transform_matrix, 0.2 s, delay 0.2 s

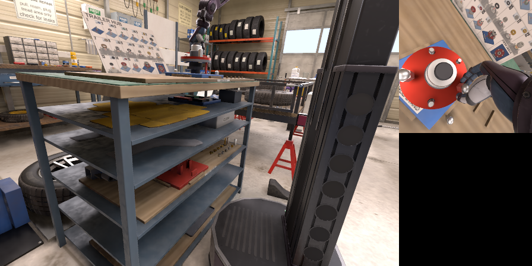R 442 -226 981, -37 2 -93, 93 -4 -37, 24, tips 12 21 104, 20 58 105, 5 58 105, -8 34 55, -18 33 50. Base. Camera 131 707 891, 28 -91 -30, -95 -31 5
matrix: 0.048 0.926 -0.374 0.442 0.999 -0.043 0.021 -0.226 0.003 -0.374 -0.927 0.981; gripper: 0.024; thumb: 0.012 0.021 0.104; index: 0.020 0.058 0.105; middle: 0.005 0.058 0.105; ring: -0.008 0.034 0.055; little: -0.018 0.033 0.050
base: 0.000 0.000 0.000

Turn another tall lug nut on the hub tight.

matrix: -0.264 0.893 -0.365 0.442 0.964 0.246 -0.096 -0.225 0.004 -0.377 -0.926 0.981; gripper: 0.012; thumb: 0.013 0.031 0.102; index: 0.020 0.052 0.104; middle: 0.005 0.053 0.104; ring: -0.008 0.034 0.054; little: -0.018 0.033 0.049
